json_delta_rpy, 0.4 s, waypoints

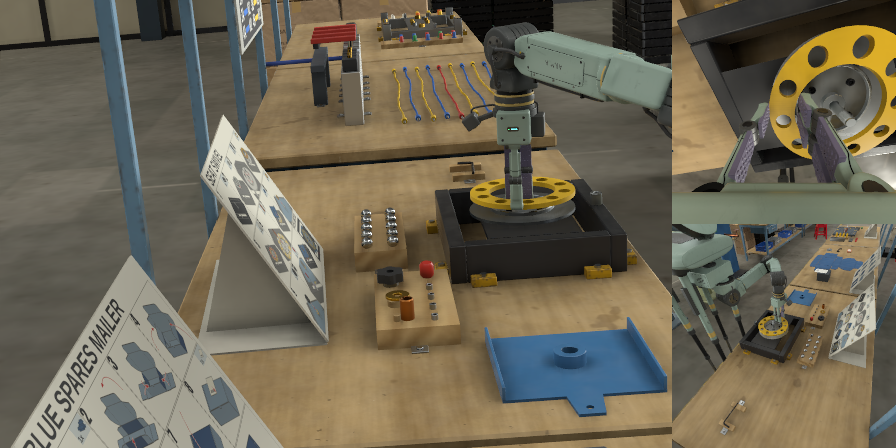R 557 37 112, 0 0 -100, -23 -97 0, 36. Base. Camera 797 1758 614, 4 -96 -29, -100 -1 -9

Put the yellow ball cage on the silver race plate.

{"arm": {"position": {"x": -0.7, "y": -0.8, "z": -15.7}, "rotation": {"roll": -0.1, "pitch": 0.2, "yaw": 1.0}, "grip": 0.22}}
